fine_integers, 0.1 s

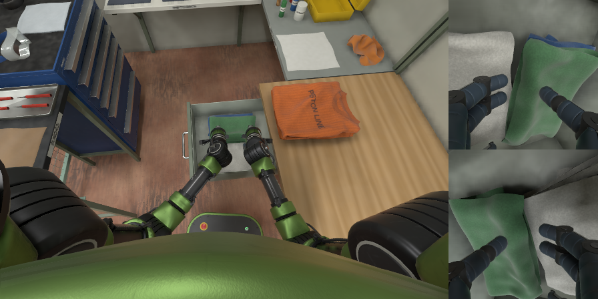R 526 -88 741, 38 8 -92, -93 5 -37, 37, tips 0 -27 146, 12 27 147, -12 26 147. L 518 43 740, 39 -2 -92, 91 19 38, 37, tips 0 28 146, 12 -26 147, -12 -27 147. Base. Head 3 66. Camera 92 3 1590, 41 2 -91, 5 -100 0
52646,-8757,74094,-19410,20112,-2989,3688,0,-2743,14558,1151,2666,14670,-1151,2645,14678,51832,4252,74029,17829,21613,3370,3699,0,2766,14558,1151,-2629,14657,-1152,-2658,14673,0,0,0,508,11509

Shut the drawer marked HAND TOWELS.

51949,-8497,76114,-19652,20430,-2428,3696,0,-2730,14541,1151,2675,14664,-1152,2678,14671,51151,4195,76051,18052,21945,2803,3690,0,2717,14545,1152,-2687,14647,-1152,-2667,14667,-1,1,0,480,11499
